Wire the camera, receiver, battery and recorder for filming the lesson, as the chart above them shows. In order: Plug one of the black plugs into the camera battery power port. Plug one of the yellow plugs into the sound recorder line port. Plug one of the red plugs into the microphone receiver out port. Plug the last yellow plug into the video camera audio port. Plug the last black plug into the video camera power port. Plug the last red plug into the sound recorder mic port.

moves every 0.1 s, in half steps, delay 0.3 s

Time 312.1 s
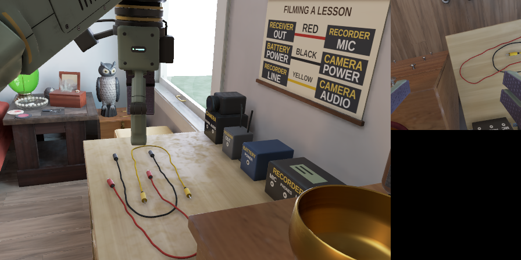C520 R482545368500600500487500599120e445527298

hold
B501502502
B502506507
B504513513
B506520520
B508525526
B509530531
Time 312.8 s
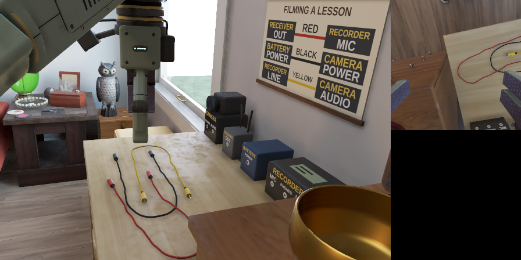C520 R482545372500600500486500599120e445527300

B510534536
B511538539
B512540541
B512541542
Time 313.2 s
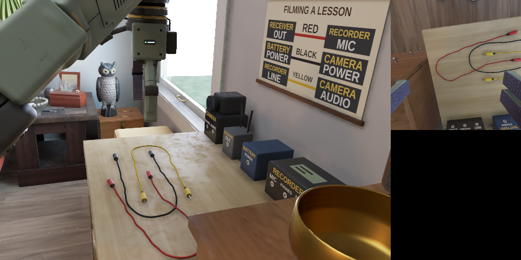C520 R481545396500600500478500597120e450527319

B512540542
B512539541
B511538540
B510535536
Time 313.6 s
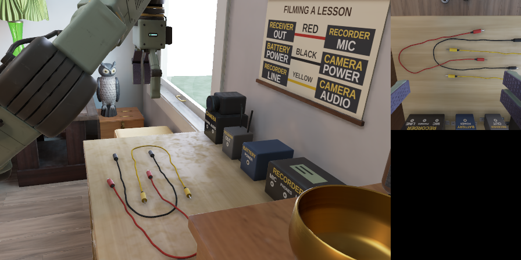C520 R477545432500600500466500594120e456527351

B509530531
B508525526
B506519521
B504513514
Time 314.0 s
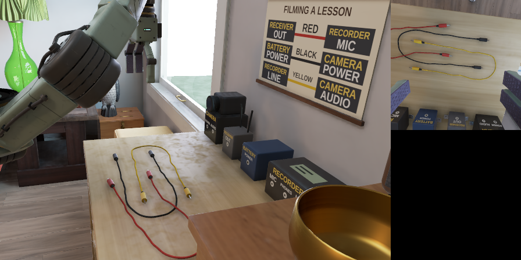C520 R468545464500600500455500589120e457527382

B502507508
hold
hold
hold
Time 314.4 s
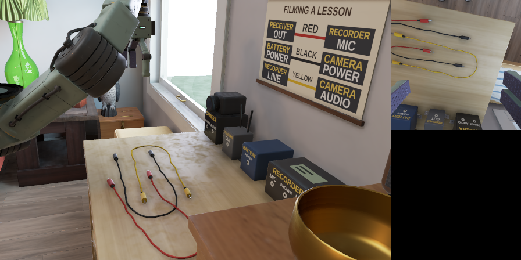C520 R463545479500600500450500587120e456527399

hold
hold
hold
R496504501503510510460
R490510503507520522460
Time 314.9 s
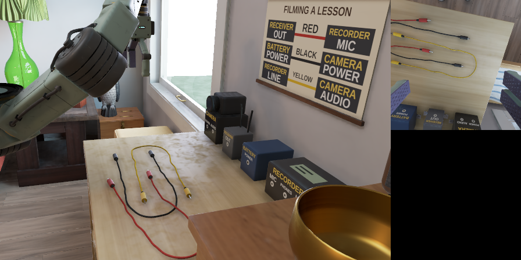C520 R463545479500600500450500586120e456527400

R488512504511530534460
R486510508514540545460
R484506512514548555460e505532471
R485502517516552561460e503538465
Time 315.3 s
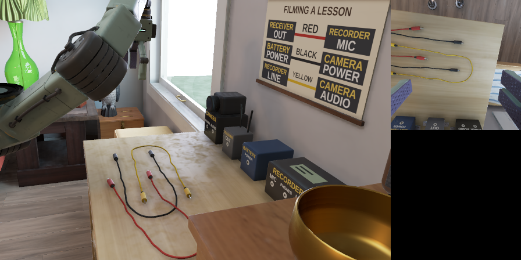C520 R461546479489599504459492591113e456528399

R491496525516554563460e504544462
R498492530516554563464e504548462
R506492538516554563500e500552460
R515492542518554562500e495554458
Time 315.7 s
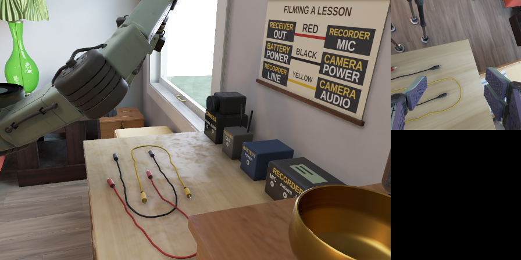C520 R458547482455586525502473596078e458535393

R525494549518556559500e494558456
R532498551520556555500e490554457
R535502552518552549500
R535504549517548542500
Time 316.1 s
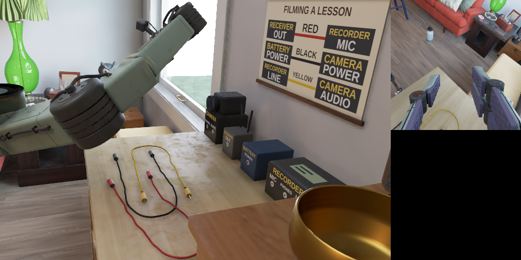C520 R459546490439559552547474585047e458546385

R535508549516548538500
R535510542516546533500
R531508537513544530500e479518473
R530508535512542529500e480508477
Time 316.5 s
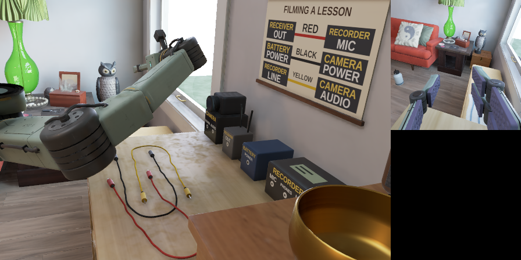C520 R468546502451525583585492553047e456556377

R529508531514542527500e481508479
R526508528512540526500
R524506522510540525500
R520506520510540525500
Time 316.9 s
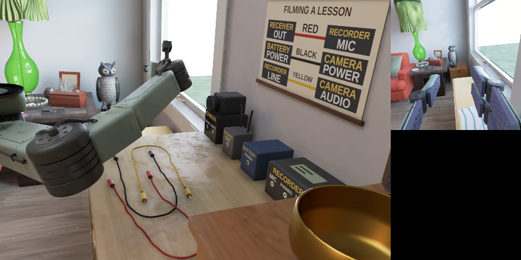C520 R475548511476507597597511523047e452561371

R520506513510538525500
R520506510509536528500
R518506507507538532500
R517508502506538534500
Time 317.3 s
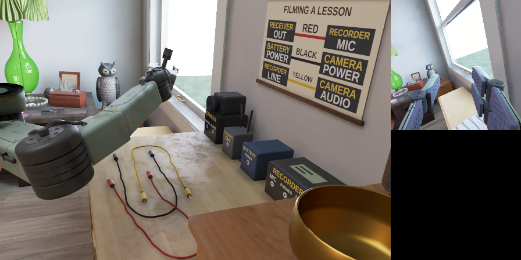C520 R480549515504498600595530496047e449561369

R519512498507538535500
R519516495506538538500
R518520494505538542500
R518524491505540546500e508456530
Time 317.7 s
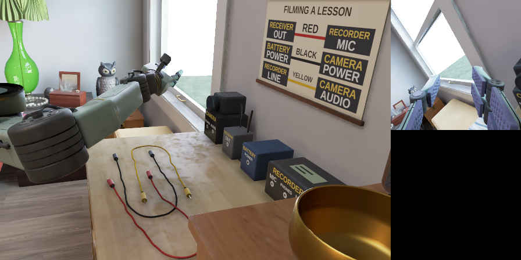C520 R484551516533497594581553473047e447554369

R517530487505544552500e530492535
R516536485504544558500e543512540
R512540483504544558500e543504545
R507538482501542554500e542502551
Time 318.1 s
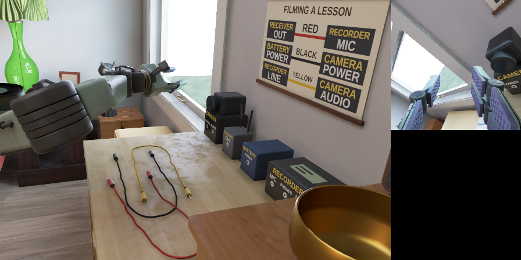C520 R488555514559508581548576457047e448544374

R501538482501542554500e540504552
R495542481500540556500e530492552
R490544477497538555500
R485546471494538555500e525498542
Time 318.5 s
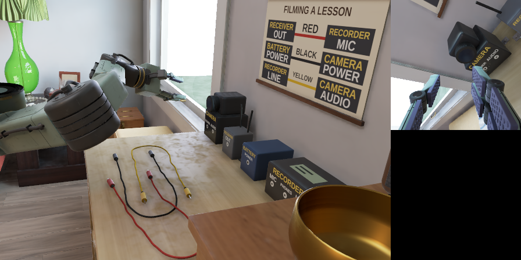C520 R490564510572536559497587451047e456546383

R480552465490536556500e530522540
R475560461485532559500
R469566453482528565500
R466568446480524566500e508516504
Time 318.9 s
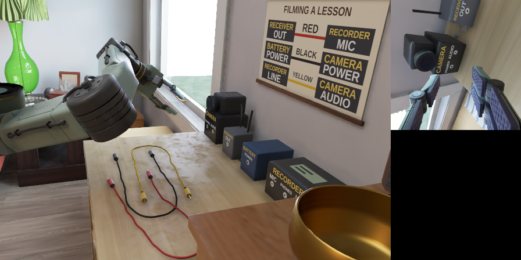C520 R488574504565566537449575457047e462545392

R460568442480518566500e501514492
R460558448481512560500e502518493
R465542458485506549500
R476528473491502537500
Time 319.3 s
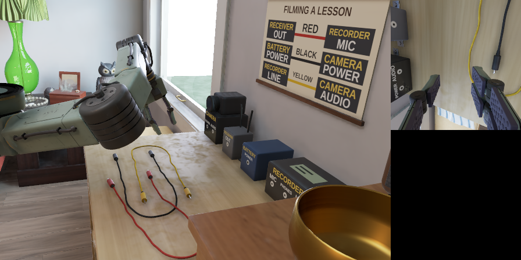C520 R480589493531594516414535463047e466550395

R486516485496502521500
hold
hold
hold
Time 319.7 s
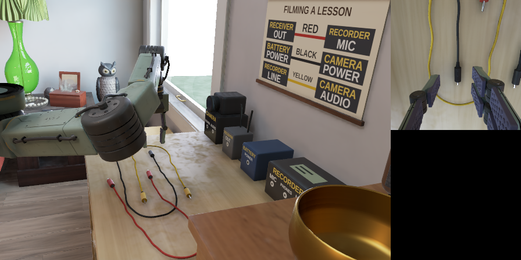C520 R474597485499600506406501465047e466555393

hold
hold
R502500499
hold
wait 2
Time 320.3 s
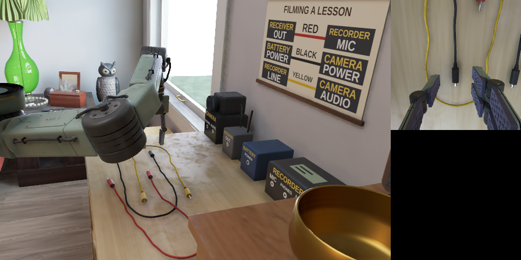C520 R473597484498600505406500466047e467556393

R500508500500500500476
R500514500498498501500
R501524502
R501530502
R500532500
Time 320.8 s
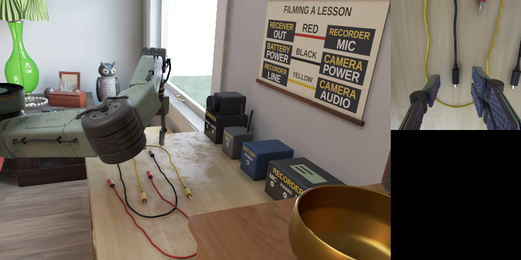C520 R474598484498600505406500465044e467557393

R500528500e499508496
R500520500500498500500
R500512500
hold
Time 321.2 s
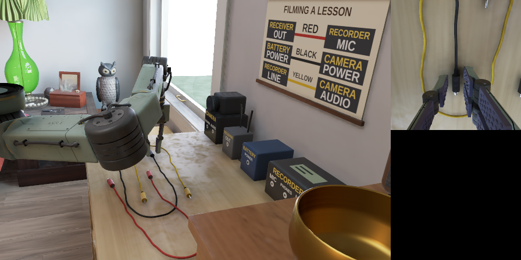C520 R474605484498600505406499465023e468560393

hold
R500500500500500500477
hold
hold
hold
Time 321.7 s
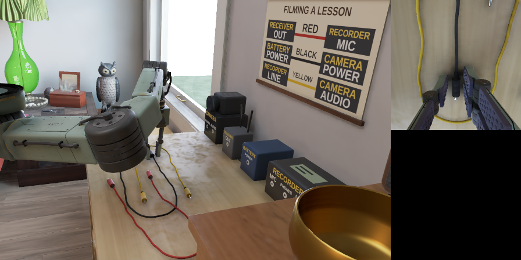C520 R474607484498600504407499464023e467561393

hold
hold
hold
hold
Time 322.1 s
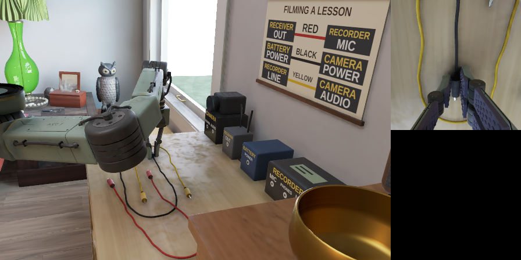C520 R474607484498600504407499464012e467561393

hold
hold
R503492498500502500500
R508484494500506500500
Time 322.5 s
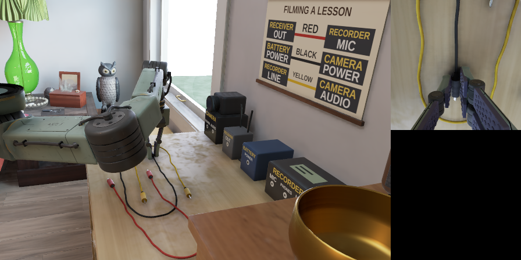C520 R474607484498600504407499464011e467561393

R517472489500512500500
R525464486500516500500
R537464479500526500500
R547470476500536500500e486476485
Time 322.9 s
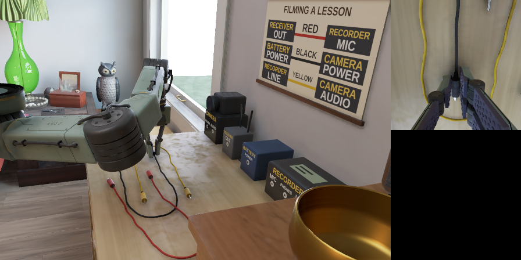C520 R475604484498600505406499467011e467560392

R555482470500544500500e484478482
R558492468502552499500e485488481
R563496467502554499500e487490483
R566496464499556498500
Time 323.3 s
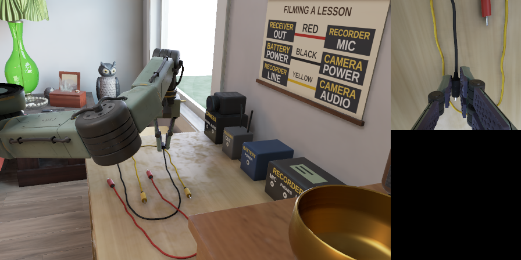C520 R484597479499600505401499489011e465556390

R566498464499558498500
R563500464500556497500
R563498464500556497500e492490493
R564498466502556499500e494484499
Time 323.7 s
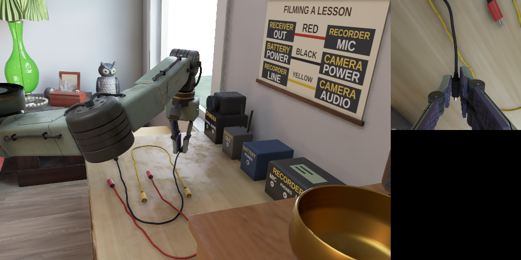C520 R496596472501600506403499525011e462553387

R564498466502556499500
R561500468499552498500
R560504474499548498500
R557508479499542498500
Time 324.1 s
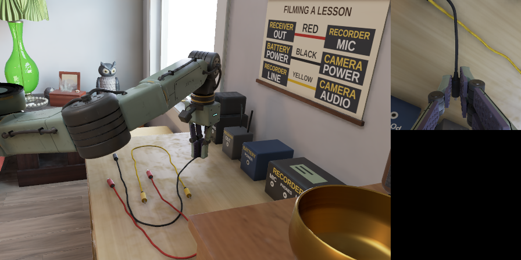C520 R512596464504600506426499568011e461551386

R551510484500534497500e507494515
R543512490500528497500e507494515
R529510495500518497500e510504513
R519506498500512500500e507504510
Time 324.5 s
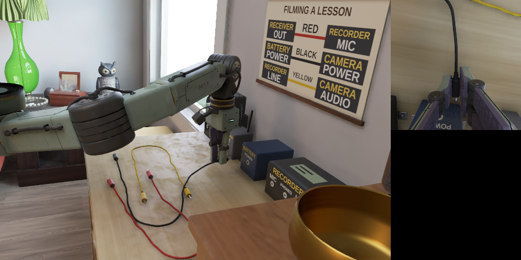C520 R525597458506600503454500589011e462551389

R510502500500506500500
hold
hold
hold
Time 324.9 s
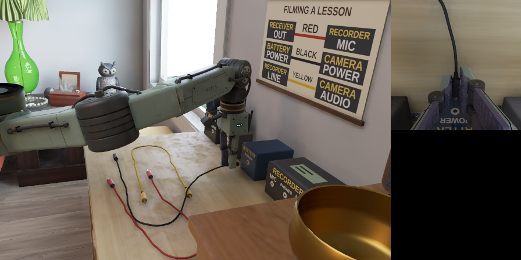C520 R531599457507600503466500594011e464551391

hold
hold
hold
hold
hold
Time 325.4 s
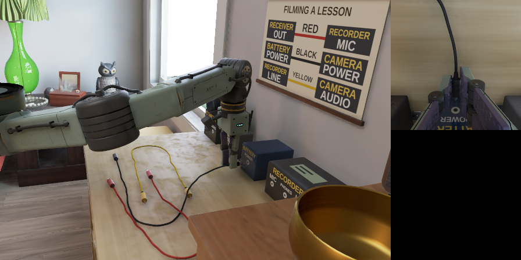C520 R531599457507600503466500594011e464551392

R503500500
R507500502
R510500503
R510500503
R510498503
R511498504
R511500504
